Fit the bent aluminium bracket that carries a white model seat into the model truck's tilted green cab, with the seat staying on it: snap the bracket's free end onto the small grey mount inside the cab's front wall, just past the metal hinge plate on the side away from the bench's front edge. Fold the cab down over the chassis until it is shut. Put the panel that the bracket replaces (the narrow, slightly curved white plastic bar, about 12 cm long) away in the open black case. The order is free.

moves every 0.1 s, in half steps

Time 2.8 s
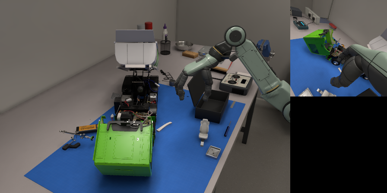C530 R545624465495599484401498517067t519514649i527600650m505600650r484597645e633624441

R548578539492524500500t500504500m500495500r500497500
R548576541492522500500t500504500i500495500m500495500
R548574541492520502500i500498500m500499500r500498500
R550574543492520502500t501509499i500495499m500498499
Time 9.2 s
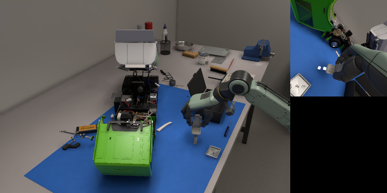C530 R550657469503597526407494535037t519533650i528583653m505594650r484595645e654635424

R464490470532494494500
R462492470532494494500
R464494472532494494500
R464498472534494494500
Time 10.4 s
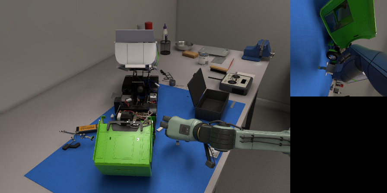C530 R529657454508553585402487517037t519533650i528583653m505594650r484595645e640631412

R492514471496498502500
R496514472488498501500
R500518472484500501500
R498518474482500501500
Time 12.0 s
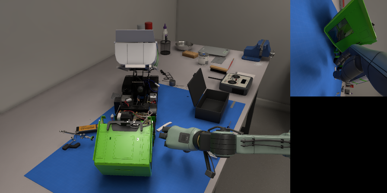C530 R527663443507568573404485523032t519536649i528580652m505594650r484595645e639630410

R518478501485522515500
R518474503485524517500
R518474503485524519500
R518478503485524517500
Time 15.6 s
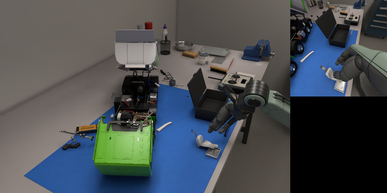C530 R564657459443582500545531584032t519536649i528580652m505594650r484595645e663637418

hold
R500500500
Rt500495501i499507501m500495498r500498500
Rt499480503i497521502m501475485r500482493
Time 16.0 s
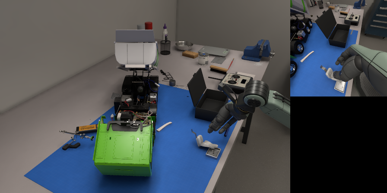C530 R564657459443582500545531584035t519534650i527584653m505591649r484593645e663637418

Rt500467502i495536499m501466466r501461473
Rt501463499i494531497m502467450r502459450
Rt501470496i495524495m501484458r503474448
Rt500482496m501494480r502492464
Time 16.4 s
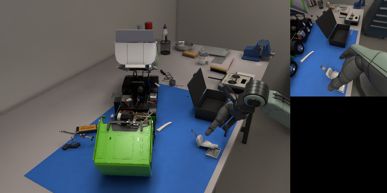C530 R564657459443582500545531584075t520493649i521621650m507553596r486548590e663637418

Rm501498492
Rm500499495r500500494
hold
Rt500501500i499498500
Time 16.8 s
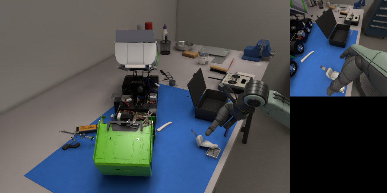C530 R564657459443582500545531584081t519488648i520623649m507552590r486548580e663637418

R496506500t500504501i499495501
R492512500t500507501i499492501
R488518501t500510501i500493500
R486522501500500502500t500511500i500496498
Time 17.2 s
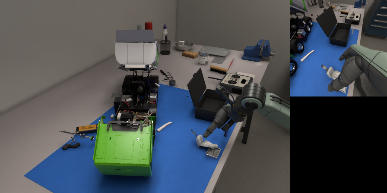C530 R562660459443582500545531584065t519497649i519610652m507552589r486548580e663637418

R486524501t500511500i500498498
R486522501t500510500i500497499
R486520501t500510500i500494500
R486520499t500511500i500490500
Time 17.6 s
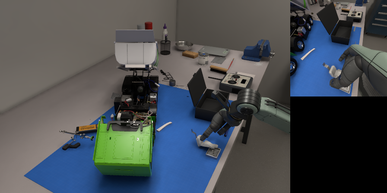C530 R559665460443582500545531584050t519510649i519605650m507552589r486548580e662637418

R486518499498500500500t500510500i500489500
R488516501t500510500i500489500
R490516501t500500499i500499500
R490514499t501506499i501493499m500500498r500501498
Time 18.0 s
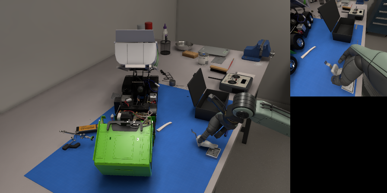C530 R556669460443582499545532584037t520518648i519596650m507552589r486548580e660637419

R490514499t500499500i500497500m500501500r500501500
R490514499t500503500i500496500
Rt500506500i500494500m501500500r500500499
R498502500t500501500i500499500m500500501r500499500
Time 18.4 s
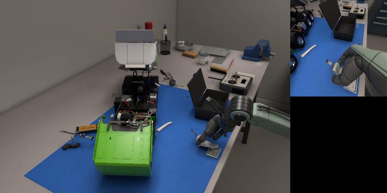C530 R554671459443582500545532584029t520523648i520589650m508552589r486549579e659637419

Rt500502500i500497500
Rt500498500i500502500m500500501r500500501
Rt500501500i500498500
Rt500504500i500495500
Ri500495500
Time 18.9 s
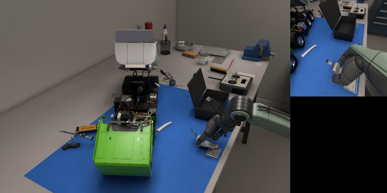C530 R554671459443582500545532584026t520524648i520586650m508552589r486548580e659637419

Rt500504500i500495500
Rt500504500i500495500
Ri500495500
Rt499503500i500495500
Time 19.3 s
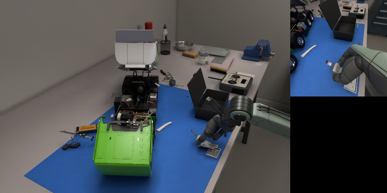C530 R554671460443582500545532584021t520528649i520582650m508552589r486548580e659637419

Rt500502500i500496499
Rt501510498i502490497m500500497r500500497
Rt502517496i503484495m500499496r500500496
Rt502519495i503483495
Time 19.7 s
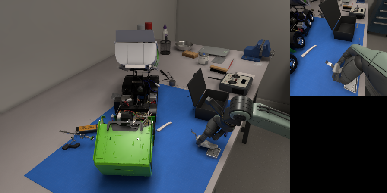C530 R554671459443582500545532584018t520529648i521580650m508552586r486548577e659637419

Rt502519495i502482495m500500496r500500496
Rm500500496
Rm500500496r500500497
Rm500500496r500501497
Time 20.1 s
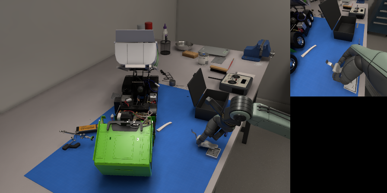C530 R554671459443582500545532584017t520530648i520580650m508552582r486549573e659637419

R500498500
R500490500502496498500m500500496r500501497
R500480500504492496500
R498474502506488494500m500501497r500501497
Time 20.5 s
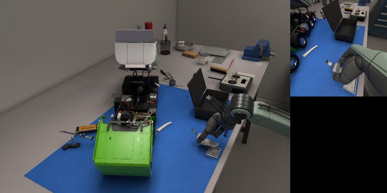C530 R554668460444583499542529586017t520530648i520580650m508552577r486550570e659637419

R494474502507482490500
R490482503509476487500
R486492505511474487500m500501499r500501499
R486496505511472485500
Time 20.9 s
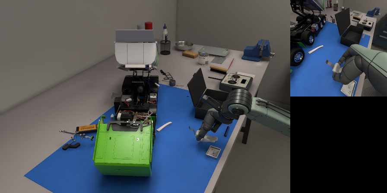C530 R552665460453588496527519594018t520530648i520580650m508554576r486551568e656636419

R486496503513472485500
R488496503513472487500
R488496503511472487500
R486496505511472485500
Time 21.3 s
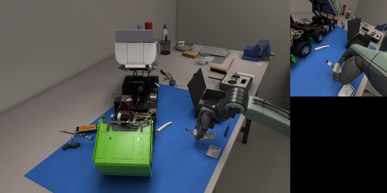C530 R550664461465594495507508599018t520530648i520580650m508554575r486551567e653635420

R486496505513474485500
R486496503513474485500
R486496501511472487500
R486498503511472487500
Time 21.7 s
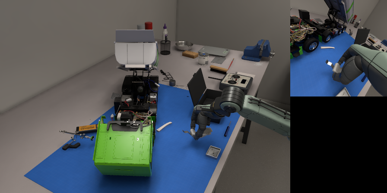C530 R547664462478597497486499599018t520530648i520580650m508554575r486551567e650634420

R488498503513472485500
R486498503513472485500
R484500503511472487500
R484502503511472487500
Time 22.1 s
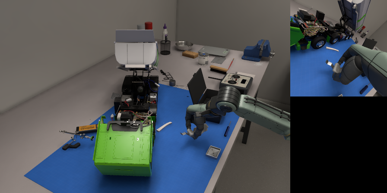C530 R544664463489599503464493593018t520530648i520580650m508554575r486551567e647633421

R486504503511472485500
R486504503511474485500
R484504503513474487500
R484506503513472487500
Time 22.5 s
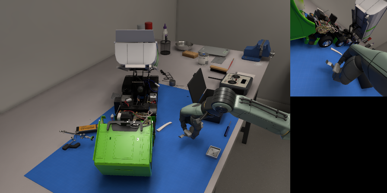C530 R541665464500599511445491583018t520530648i520580650m508554575r486551567e644632421

R484506503511472485500
R484506503511472485500
R484506503511472487500
R486508503511472487500
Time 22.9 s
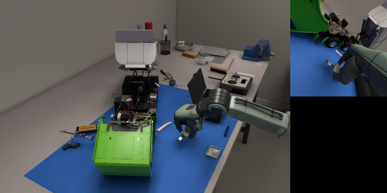C530 R538667465508597521427492568018t520530648i520580650m508554575r486551567e641631422

R486506503513472485500
R486506501513472485500
R484506501511472487500
R486510501511474487500
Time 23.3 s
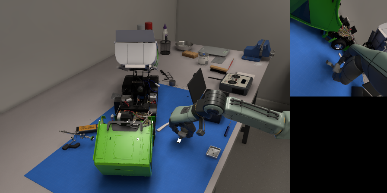C530 R535668466514594532413496550018t520530648i520580650m508554575r486551567e639630422

R490512501511476487500
R496516500509478489500
R498516500506482492500
R500512500502490496500
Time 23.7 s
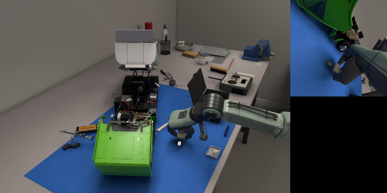C530 R534671467516590540407501536018t520530648i520580650m508554575r486551567e638630423

hold
R500500500500500500500
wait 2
R500502498
R500508498
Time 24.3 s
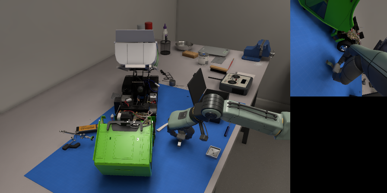C530 R534672467516590540406501535018t520530648i520580650m508554575r486551567e638630423

R502510500502500500500
R502510500
hold
hold
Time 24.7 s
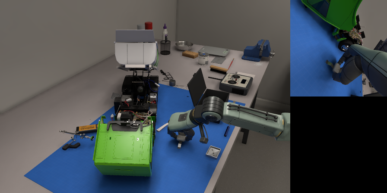C530 R534674467516590541406501535018t520530648i520580650m508554575r486551567e639630422

hold
Rt501509498i502491498
Rt500501500i500499500
Rt500499500i500501500
hold
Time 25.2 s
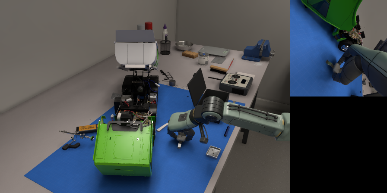C530 R534674467516590541406501535021t520528648i520582650m508554575r486551567e639630422

Rt500499500i500501500
hold
Rt500495500i499505500m500500501r500500501
Rt500491500i499510500m500499506r500498506
Ri500510500m500498509r500499506
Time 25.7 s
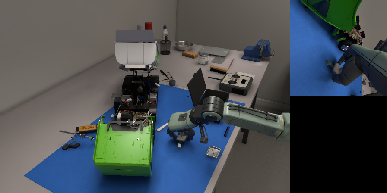C530 R534674467516590541406501535028t520523648i519587650m508553577r486551569e639630422

Ri500506500m500498509r500499506
Rm500500507r500499506
Rm500501505r500499505
Rr500499504
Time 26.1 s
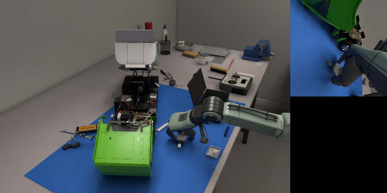C530 R534674467516590541406501535035t520518648i519593650m508552588r486549578e639630422

hold
R500498500
R498496498
R498488496m500500501
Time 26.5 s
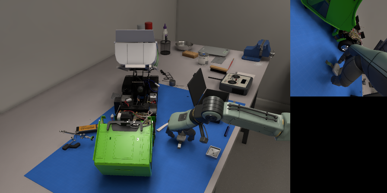C530 R534673467516590541406501535036t520518648i519593650m508553589r486548579e639630422

R496480492
R497470490
R495460488
R497456490496500502500
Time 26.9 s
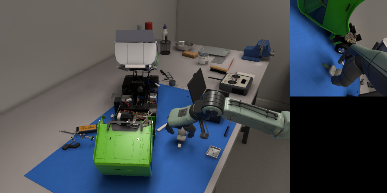C530 R533666464516590541406500535036t520518648i519593650m508553590r486548579e637630422

R500454500490502503500
R505456514484504507500
R509458525477504509500
R512464533473504510500
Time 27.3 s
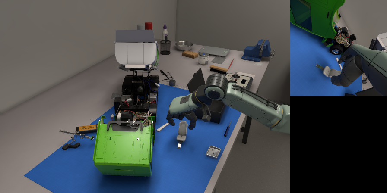C530 R534656467511596527407500537036t520518648i519593650m508553590r486548579e636629425

R514468537469504512500
R514474537467504512500
R512478535467504514500
R512484533467504514500
